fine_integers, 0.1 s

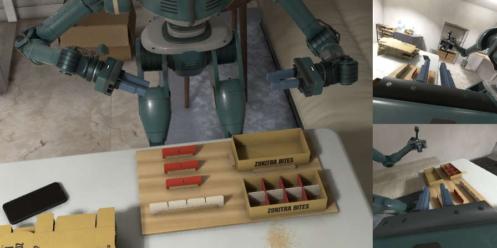R 373 -160 250, 27 90 -33, 96 -25 11, 26. L 410 186 260, 11 -99 5, -99 -11 4, 26. Base. Camera 1681 -139 1301, -74 5 -67, 11 99 -4
37276,-15969,24966,-16424,-13847,-12752,2592,40969,18636,25961,12691,-10894,12784,2592,0,0,0

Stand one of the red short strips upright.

38080,-13008,22619,-16718,-15102,-10975,2576,41558,17431,25110,12935,-9543,12125,2576,-1,-8,-2
